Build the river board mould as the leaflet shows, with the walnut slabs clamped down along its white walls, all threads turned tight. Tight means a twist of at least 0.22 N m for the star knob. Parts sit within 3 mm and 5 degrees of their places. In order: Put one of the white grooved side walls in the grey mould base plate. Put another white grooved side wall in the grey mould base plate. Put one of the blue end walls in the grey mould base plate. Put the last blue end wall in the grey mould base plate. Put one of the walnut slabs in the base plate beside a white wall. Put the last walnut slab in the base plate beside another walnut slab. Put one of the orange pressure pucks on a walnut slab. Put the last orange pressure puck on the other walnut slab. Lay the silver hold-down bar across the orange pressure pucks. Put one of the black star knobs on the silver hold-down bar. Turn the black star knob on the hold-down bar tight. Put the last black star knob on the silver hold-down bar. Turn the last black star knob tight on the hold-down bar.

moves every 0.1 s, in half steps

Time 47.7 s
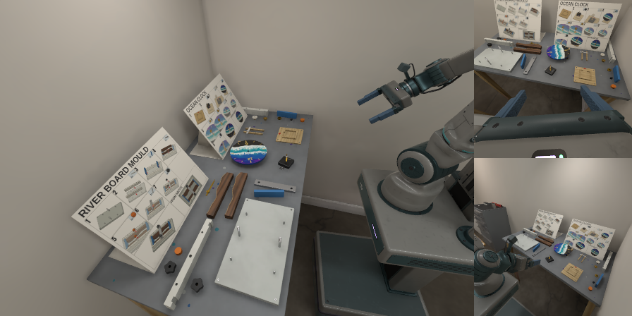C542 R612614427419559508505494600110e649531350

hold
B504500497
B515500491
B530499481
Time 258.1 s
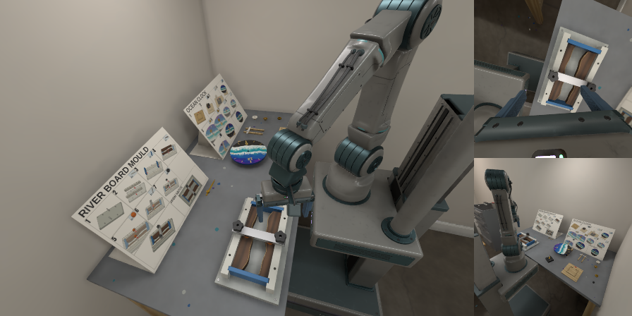C542 R522630331500600500400500492110e584528376

done
